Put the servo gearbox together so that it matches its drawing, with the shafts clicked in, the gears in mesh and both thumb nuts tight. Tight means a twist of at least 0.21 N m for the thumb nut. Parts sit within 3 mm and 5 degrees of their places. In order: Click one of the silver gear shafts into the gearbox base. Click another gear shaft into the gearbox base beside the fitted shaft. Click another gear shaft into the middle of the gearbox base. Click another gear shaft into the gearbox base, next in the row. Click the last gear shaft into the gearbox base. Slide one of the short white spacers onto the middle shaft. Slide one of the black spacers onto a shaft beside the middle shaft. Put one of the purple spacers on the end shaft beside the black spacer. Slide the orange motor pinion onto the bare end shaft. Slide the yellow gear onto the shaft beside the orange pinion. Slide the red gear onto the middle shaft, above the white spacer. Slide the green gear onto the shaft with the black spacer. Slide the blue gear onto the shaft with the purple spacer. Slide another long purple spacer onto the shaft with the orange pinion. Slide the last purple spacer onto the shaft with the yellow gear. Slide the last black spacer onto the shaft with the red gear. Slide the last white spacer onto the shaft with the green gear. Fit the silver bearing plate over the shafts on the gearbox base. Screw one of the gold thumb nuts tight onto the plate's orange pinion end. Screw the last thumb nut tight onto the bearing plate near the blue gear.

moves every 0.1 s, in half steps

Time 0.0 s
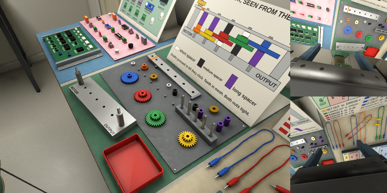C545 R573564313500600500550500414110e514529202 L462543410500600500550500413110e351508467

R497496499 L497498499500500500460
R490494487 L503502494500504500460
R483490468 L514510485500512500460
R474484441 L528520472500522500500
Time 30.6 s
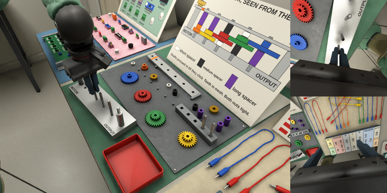C545 R555555271500600500550500413110e498540166 L455610370500600500423500436015e385536473

hold
hold
L496482500
L496458500
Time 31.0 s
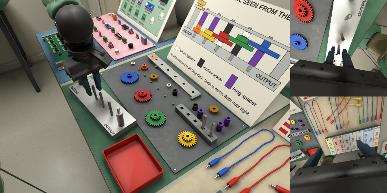C545 R555555271500600500550500413110e498540166 L455608370500600500423500436024e384536473

L505450497
L518458492
L543474482e542486477
L567486472e567490465
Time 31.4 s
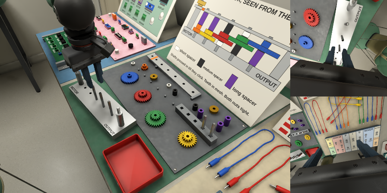C545 R555554271500600500550500413110e498540166 L460600367500600500423500436024e388532470

L584496464e583500460
L587498462e585500455
L590496460e585502452
L590496460e583504448
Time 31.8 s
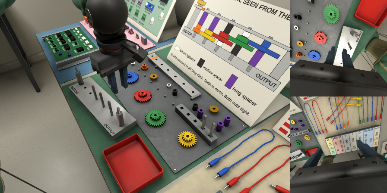C545 R555555271500600500550500414110e498540167 L479599359499600501423500436024e405530460

L590498460e581508448
L590496463e576512448
L591496462e578512442
L589498461e574514440
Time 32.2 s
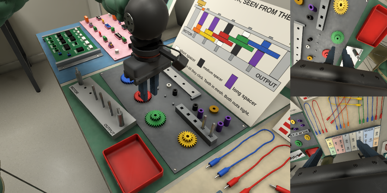C545 R555555271500600500550500413110e498540167 L500599351499600501423500436024e421530448

L592498459e574518437
L591496462e571518435
L590494463e569516431
L585496463e564520432
